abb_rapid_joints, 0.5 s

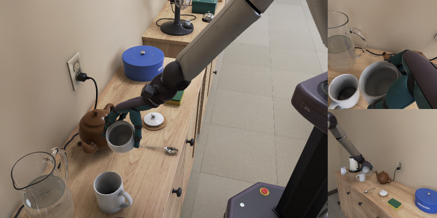R joints 25 46 -2 95 -18 -6 58, 642 -244 180, 39 25 -89, 56 -83 2, 82, tips 14 -1 125, 21 98 127, 4 94 126, -12 93 122, -27 93 108. Torso joints 765. Camera 821 297 750, -39 -66 -64, -86 50 0
MoveAbsJ [24.7,45.6,-2.0,94.7,-17.9,-6.3,58.1], vmax, fine, tool0;
g_MoveTo 82.1;
Set_thumb [13.6,-0.8,124.6];
Set_index [21.4,98.5,126.5];
Set_middle [3.5,94.3,125.9];
Set_ring [-12.1,93.3,121.9];
Set_little [-27.5,93.4,107.7];
Set_torso [765.2];

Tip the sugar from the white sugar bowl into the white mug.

MoveAbsJ [26.3,45.4,-0.8,96.7,-17.0,-10.0,59.0], vmax, fine, tool0;
g_MoveTo 67.5;
Set_thumb [16.6,29.2,123.6];
Set_index [20.4,90.5,128.5];
Set_middle [3.8,83.9,125.1];
Set_ring [-12.1,93.1,121.9];
Set_little [-27.8,94.8,106.9];
